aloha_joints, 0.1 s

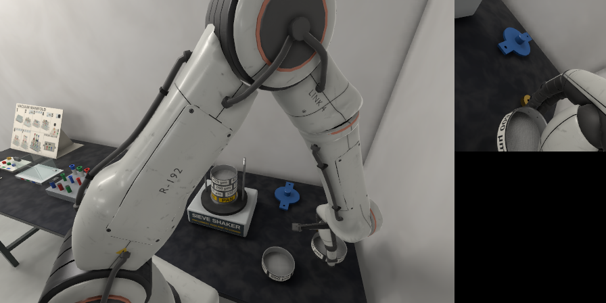R joints 45 31 120 84 29 -154, 518 -319 79, 5 -20 -98, 97 24 0, 93, tips 22 8 177, 34 122 178, 9 123 178, -14 57 84, -30 57 76. Torso joints 583. Base. Camera -13 -227 671, 77 39 -50, 45 -89 0
[0.783, 0.536, 2.088, 1.460, 0.511, -2.693, 0.68, 0.022, 0.008, 0.177, 0.034, 0.122, 0.178, 0.009, 0.123, 0.178, -0.014, 0.057, 0.084, -0.030, 0.057, 0.076, 0.583, 0.000, 0.000, 0.000]

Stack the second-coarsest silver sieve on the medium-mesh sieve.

[0.739, 0.397, 2.161, 1.345, 0.487, -2.514, 0.57, 0.023, 0.026, 0.177, 0.033, 0.113, 0.178, 0.009, 0.113, 0.177, -0.015, 0.058, 0.080, -0.030, 0.058, 0.073, 0.583, 0.000, 0.000, 0.000]
